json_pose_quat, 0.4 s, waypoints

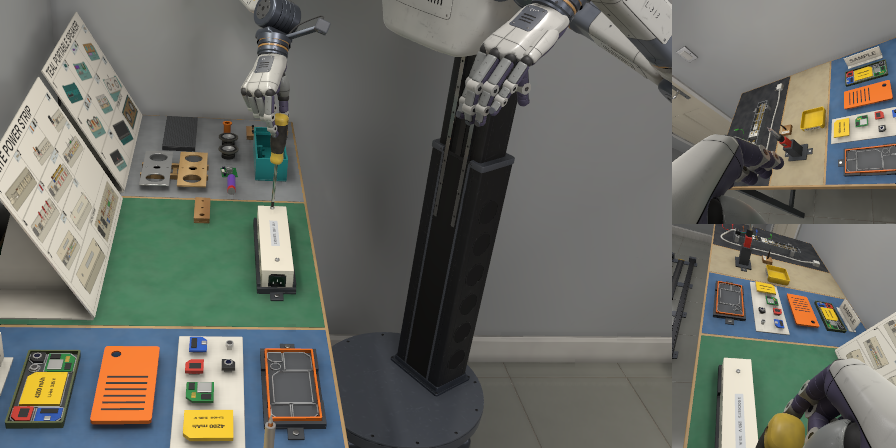R 403 -62 226, -13 25 -96, 87 48 1, 14, tips 13 26 124, 15 67 125, 6 45 63, -10 43 56, -22 41 51. L 428 455 466, 0 0 -100, -100 0 0, 96, tips 15 12 123, 21 -106 124, 4 -106 125, -13 -107 122, -28 -104 102. Base. Camera 1273 1106 846, -58 -65 -49, -78 62 10
{"right": {"position": [0.403, -0.062, 0.226], "rotation": [0.118, -0.502, -0.853, -0.075], "gripper": 0.014, "thumb": [0.013, 0.026, 0.124], "index": [0.015, 0.067, 0.125], "middle": [0.006, 0.045, 0.063], "ring": [-0.010, 0.043, 0.056], "little": [-0.022, 0.041, 0.051]}, "left": {"position": [0.428, 0.455, 0.466], "rotation": [0.000, -0.707, 0.707, 0.000], "gripper": 0.096, "thumb": [0.015, 0.012, 0.123], "index": [0.021, -0.106, 0.124], "middle": [0.004, -0.106, 0.125], "ring": [-0.013, -0.107, 0.122], "little": [-0.028, -0.104, 0.102]}, "base": [0.000, 0.000, 0.000]}

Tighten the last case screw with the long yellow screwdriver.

{"right": {"position": [0.406, -0.062, 0.225], "rotation": [0.096, -0.675, -0.725, -0.100], "gripper": 0.001, "thumb": [0.017, 0.051, 0.116], "index": [0.019, 0.043, 0.116], "middle": [0.006, 0.045, 0.064], "ring": [-0.010, 0.042, 0.057], "little": [-0.022, 0.041, 0.052]}}
